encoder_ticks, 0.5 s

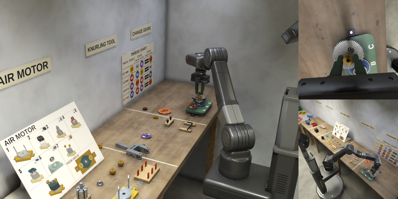R joints 51 54 44 0 81 46, 435 -567 87, 0 -1 -100, -99 12 0, 27. Torso joints 392. Base. Camera -174 1366 836, 42 -83 -37, -89 -45 1
2626,2668,2544,2044,2971,2571,27,392,0,0,2048

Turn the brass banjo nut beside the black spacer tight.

2626,2667,2547,2048,2976,3279,1,392,0,0,2048
